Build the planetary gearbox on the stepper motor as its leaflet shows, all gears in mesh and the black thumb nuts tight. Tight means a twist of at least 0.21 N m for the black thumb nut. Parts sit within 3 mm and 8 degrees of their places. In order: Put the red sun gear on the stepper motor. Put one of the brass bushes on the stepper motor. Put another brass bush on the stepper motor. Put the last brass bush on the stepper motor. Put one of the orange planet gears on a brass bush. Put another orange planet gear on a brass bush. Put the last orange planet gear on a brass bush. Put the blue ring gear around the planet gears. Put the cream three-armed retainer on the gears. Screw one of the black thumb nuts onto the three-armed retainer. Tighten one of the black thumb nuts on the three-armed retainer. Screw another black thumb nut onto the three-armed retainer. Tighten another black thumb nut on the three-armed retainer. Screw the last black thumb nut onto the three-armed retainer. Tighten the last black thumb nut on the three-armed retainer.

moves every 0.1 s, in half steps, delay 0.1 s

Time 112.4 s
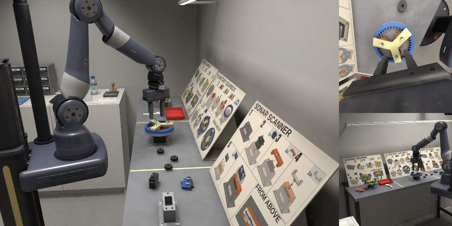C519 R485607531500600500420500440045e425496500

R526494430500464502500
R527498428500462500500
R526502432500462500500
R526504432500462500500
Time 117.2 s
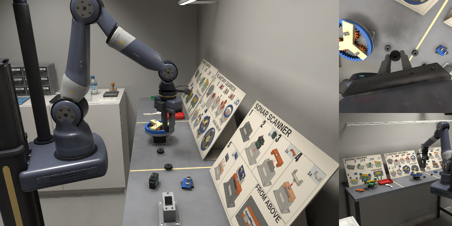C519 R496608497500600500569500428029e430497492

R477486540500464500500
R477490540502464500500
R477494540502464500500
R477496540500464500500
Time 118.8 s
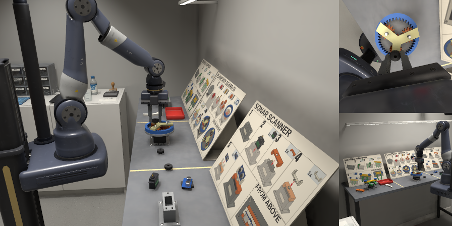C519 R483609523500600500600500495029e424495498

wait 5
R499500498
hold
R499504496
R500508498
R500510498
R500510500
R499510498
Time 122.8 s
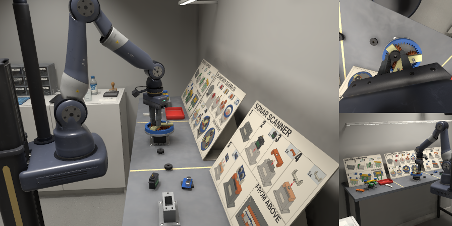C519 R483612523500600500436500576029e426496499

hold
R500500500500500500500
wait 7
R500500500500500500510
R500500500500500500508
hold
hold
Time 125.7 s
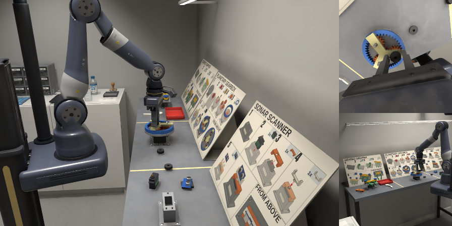C519 R483613523500600500502500400037e426496499

R498498500502392500500
R500500498500392500500
R500500498500394500500
R500500500500394500500
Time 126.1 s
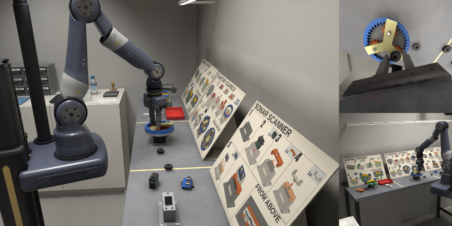C519 R483613523500600500566500425037e426496499

R500500500500394500500
R499500498500392500500
R499498498502394500500
R500498498502394500500
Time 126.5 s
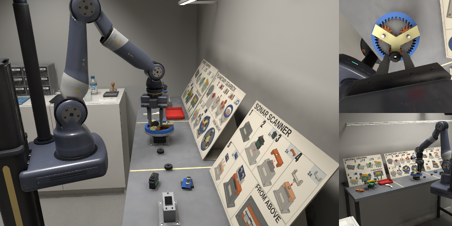C519 R483613523500600500600500495037e426496499

R500500500500394500500
R498500500500392500500
R498500500502392500500
R500498498502394500500
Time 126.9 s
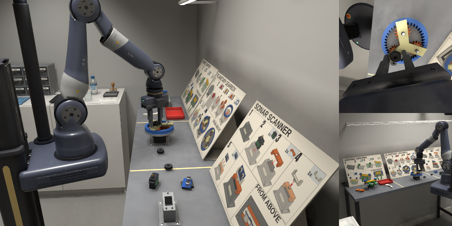C519 R483613523500600500566500575037e426496499

R500500498500396500500
R500500498500416500500
R498500500500438500500
R500498500500466500500
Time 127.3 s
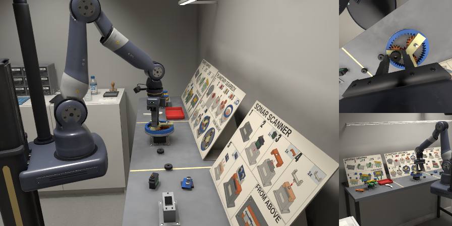C519 R483613523500600500508500600037e426496499

hold
R500500498
R499500498500500500486
hold
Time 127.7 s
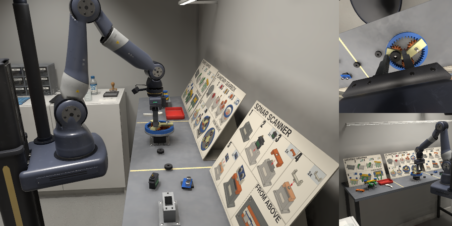C519 R483613523500600500493500600037e426496499

hold
hold
R499498498500506500500
R499498498500528500493
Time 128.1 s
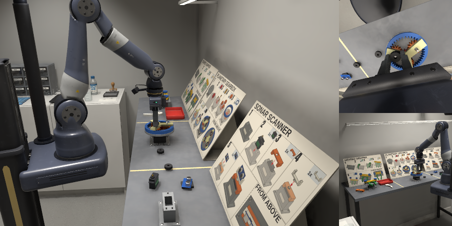C519 R483613523500600500493500600029e426496499

R499498498500554500500
R499498498500580500500
R500500498500598500500
R500500498498608500500
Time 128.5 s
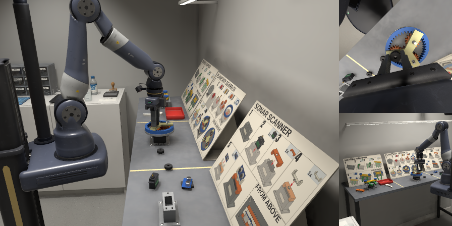C519 R483613523500600500538500593029e426496499

R500500498498608500500
R500500498498608500500
R499500498498608500500
R499500498498608500500
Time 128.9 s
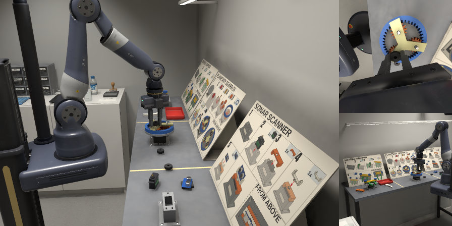C519 R483613523500600500593500536029e426496499

R500500498498606500500
R500500498498606500500
R500498498498608500500
R500500498500608500500
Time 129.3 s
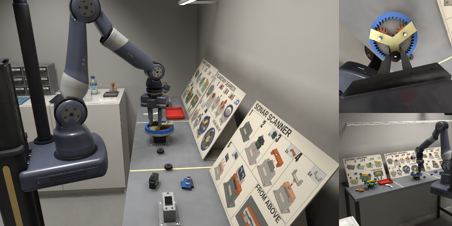C519 R483613523500600500591500459029e426496499

R500500498500608500500
R500500498498608500500
R500500498498606500500
R500500498498606500500
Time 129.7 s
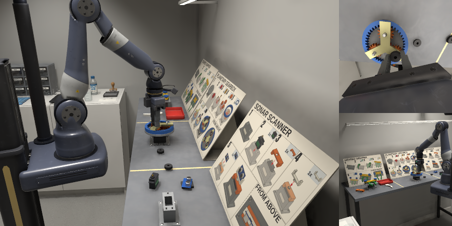C519 R483613523500600500533500406029e426496499

R500500498498606500500
R500500498498606500500
R500500498498606500500
R500500498498608500500
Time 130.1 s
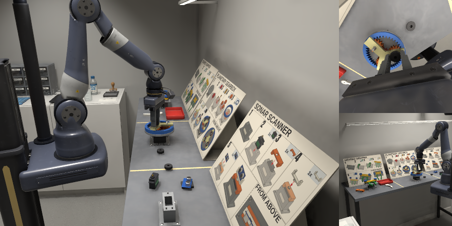C519 R483613523500600501455501411029e426496499

R500498498498606500500
R500498498498608501500
R499498498498604501500
R499500498498606501500
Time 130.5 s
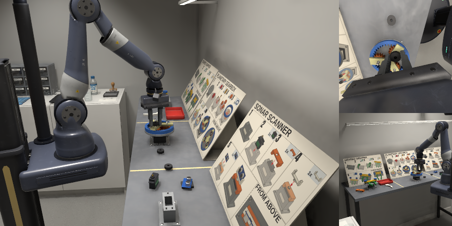C519 R483613523500600501404500470029e426496499

R499500498498606501500
R499500498498606500500
R499500498498602500500
R499500498500586500500
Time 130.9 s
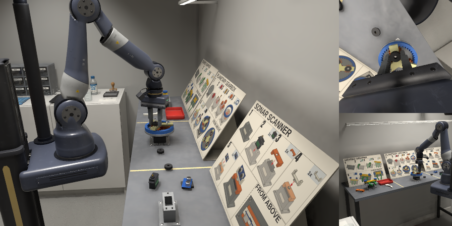C519 R483613523500600500412500547029e426496499

R499500498500560500500
R499498498498534501500
hold
hold
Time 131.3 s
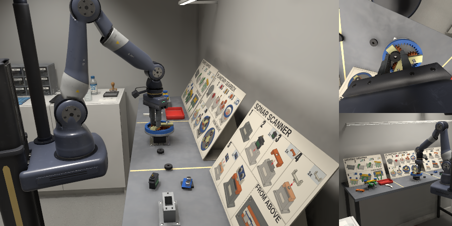C519 R483613523500600500436500577029e426496499

R500498498500500500510
R500498498500500500508
hold
R498500500500484500500
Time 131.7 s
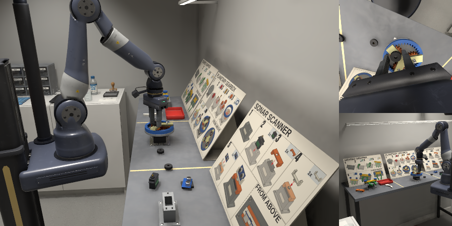C519 R483613522500600500436500577037e426496499

R498500500500460500500
R500500498500432500500
R500500498502408500500
R500500500502398500500
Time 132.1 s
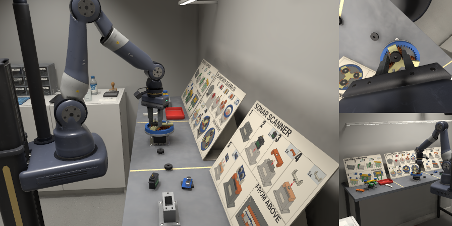C519 R483613522500600500412500548037e426496499

R498498500502394500500
R500498500502392500500
R500500498500394500500
R500500498500392500500
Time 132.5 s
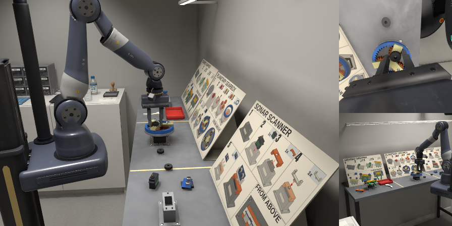C519 R483613523500600500408500461037e426496499

R498500500502394500500
R498500500502394500500
R500500498500392500500
R500498498500394500500
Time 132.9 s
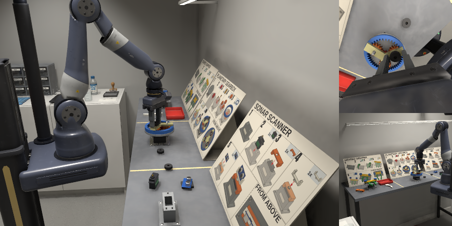C519 R483613523500600500454500411037e426496499

R500498500502394500500
R498500500502394500500
R499500498500394500500
R500500498500392500500
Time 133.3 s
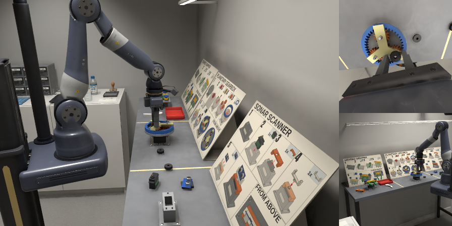C519 R483613523500600500532500405037e426496499

R500500500500392500500
R500500500502392500500
R499498498502394500500
R500498498500394500500
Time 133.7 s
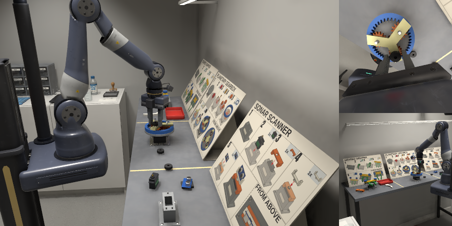C519 R483613523500600500590500457037e426496499

R500500500500392500500
R500500500500392500500
R499500498500394500500
R499498498502392500500
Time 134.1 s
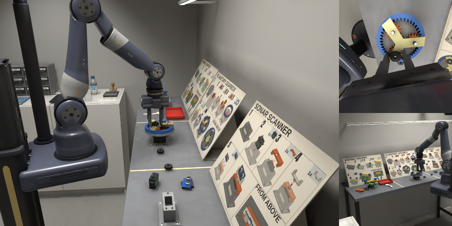C519 R483613523500600500589500545037e426496499

R500498500502394500500
R500500500500394500500
R500500498500394500500
R500500498502406500500
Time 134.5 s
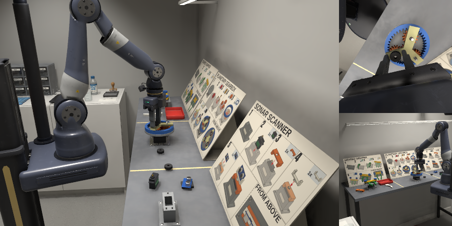C519 R483613523500600500539500592037e426496499

R498500500502426500500
R498500500500454500500
R500498498500480500500
hold
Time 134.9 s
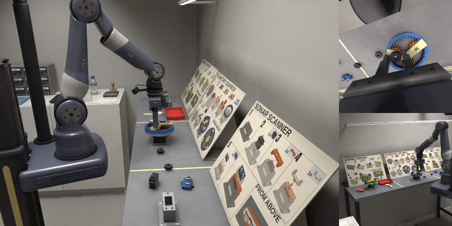C519 R483613523500600500493500600037e426496499

R500500500500500500486
hold
hold
hold
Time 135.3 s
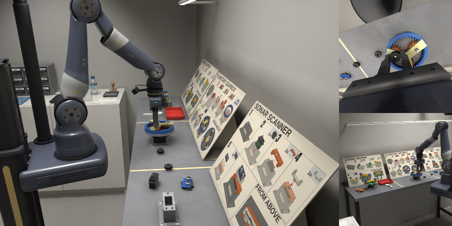C519 R483613523500600500492500600029e426496500

hold
R499498498500516500493
R499498498500540500504
R499498498500568500500
R499498498498590500500
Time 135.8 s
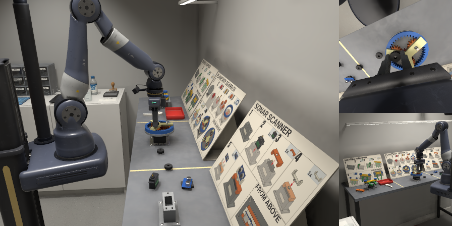C519 R483613523500600500506500600029e426496499

R499498498498602500500
R499498498498606500500
R499498498498606500500
R500498498498606500500
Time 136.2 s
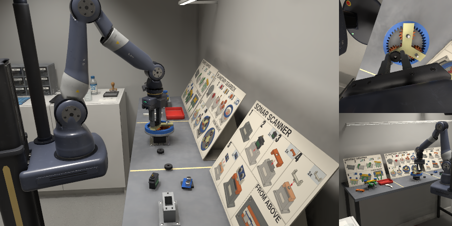C519 R483613523500600500571500570029e426496499

R500498498498606500500
R500498498498606500500
R500498498500608500500
R500498498500606500500
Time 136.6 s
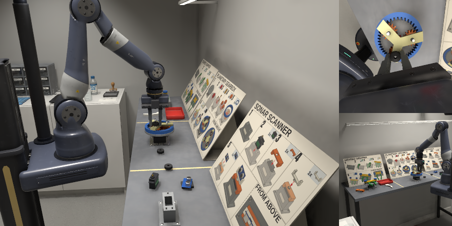C519 R483613523500600500599500488029e426496499

R500498498498608500500
R500498498498606500500
R500498498500606500500
R500498498500606500500
